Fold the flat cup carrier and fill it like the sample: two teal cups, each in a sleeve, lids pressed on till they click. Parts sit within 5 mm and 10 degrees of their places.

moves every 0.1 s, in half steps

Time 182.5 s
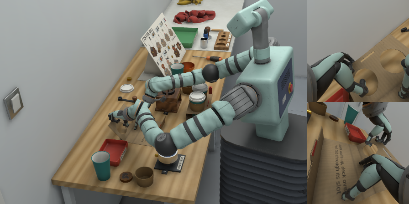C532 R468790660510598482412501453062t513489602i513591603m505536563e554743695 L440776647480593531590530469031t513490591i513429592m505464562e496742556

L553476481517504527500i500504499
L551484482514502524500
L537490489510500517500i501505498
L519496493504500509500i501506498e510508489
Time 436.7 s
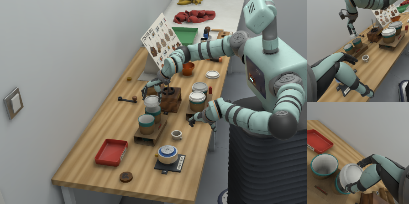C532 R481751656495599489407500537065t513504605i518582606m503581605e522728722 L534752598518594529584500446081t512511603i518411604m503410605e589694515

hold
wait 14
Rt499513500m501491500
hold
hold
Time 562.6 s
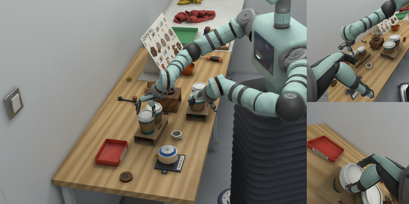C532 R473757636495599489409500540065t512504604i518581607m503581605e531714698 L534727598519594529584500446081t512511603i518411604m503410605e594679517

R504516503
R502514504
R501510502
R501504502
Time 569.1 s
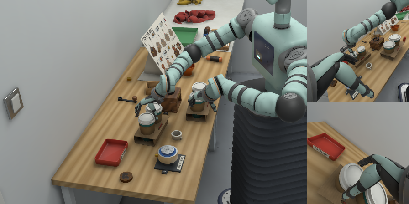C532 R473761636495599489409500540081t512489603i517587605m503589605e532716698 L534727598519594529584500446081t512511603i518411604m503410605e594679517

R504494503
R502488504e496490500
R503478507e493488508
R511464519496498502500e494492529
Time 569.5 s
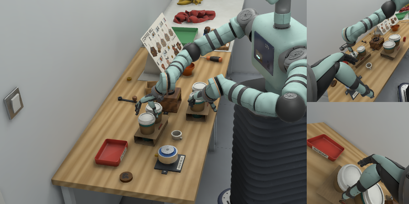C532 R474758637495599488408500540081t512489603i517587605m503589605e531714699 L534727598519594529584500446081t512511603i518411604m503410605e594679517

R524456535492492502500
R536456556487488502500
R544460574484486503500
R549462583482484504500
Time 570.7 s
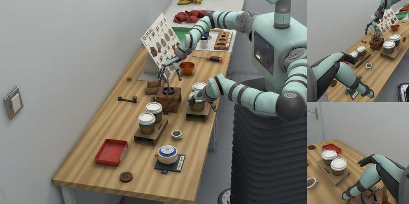C532 R503740683497588452400500507081t512489603i517587605m503589605e563701766 L535727598519594529584500446081t512511603i518411604m503410605e594679517

R522492532494492501500
R511496513
hold
hold
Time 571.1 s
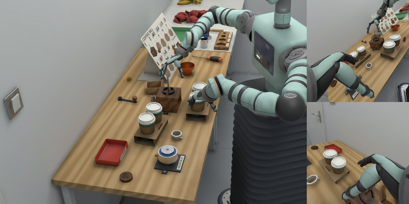C532 R505740686498587450400500505081t512489603i517587605m503589605e568696770 L534727598519594529584500446081t512511603i518411604m503410605e594679517

hold
hold
hold
hold
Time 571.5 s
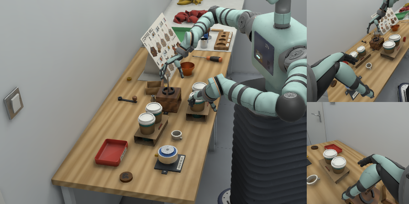C532 R505740686498587450400500505081t512489603i517587605m503589605e568696770 L534727598519594529584500446081t512511603i518411604m503410605e594679517

hold
hold
hold
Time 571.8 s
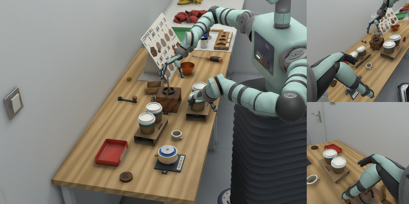C532 R505740686498587451400500505081t512489603i517587605m503589605e568696770 L534727598519594529584500446081t512511603i518411604m503410605e594679517

hold
hold
hold
hold
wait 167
done
